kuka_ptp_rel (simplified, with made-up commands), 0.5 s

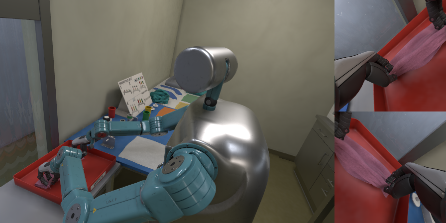R joints 48 15 -51 71 16 -61 42, 605 -123 24, 3 0 -100, 100 4 3, 0, tips 17 39 123, 24 54 125, 4 54 124. L joints 48 9 -54 69 9 -66 52, 592 71 24, 3 0 -100, -100 -4 -3, 1, tips 19 -40 123, 24 -56 125, 4 -56 125. Torso joints 382. Base. Camera 47 558 724, 19 -89 -41, -94 -28 17

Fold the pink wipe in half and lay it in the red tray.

R: PTP_REL {A1 0.08, A2 0.44, A3 0.21, A4 1.28, A5 0.26, A6 -1.04, A7 -0.04}
R: SET_thumb({thumb_x -0.4, thumb_y 1.1, thumb_z -0.6})
R: SET_index({index_x 0.5, index_y -1.6, index_z -0.7})
R: SET_middle({middle_x 0.2, middle_y -0.9, middle_z -0.3})
L: PTP_REL {A1 0.17, A2 0.23, A3 0.21, A4 1.00, A5 0.24, A6 -0.96, A7 -0.17}
L: GRIP(0.0)
